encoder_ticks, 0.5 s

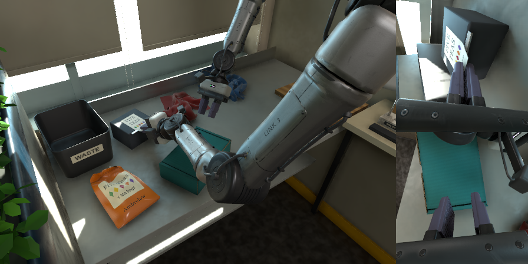R joints 84 11 -140 91 -28 4 104, 442 20 148, -3 62 -78, 100 4 0, 28. L joints 20 15 -43 71 -36 -29 -19, 609 141 87, 90 -8 -42, -42 4 -91, 2. Torso joints 541. Camera 46 661 683, 43 -64 -64, -83 -56 1
3008,2176,454,3086,1726,2088,3235,28,2272,2221,1564,2851,1633,1719,1827,2,541

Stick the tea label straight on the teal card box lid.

3009,2176,453,3087,1726,2088,3236,28,2271,2221,1564,2852,1633,1718,1826,0,541
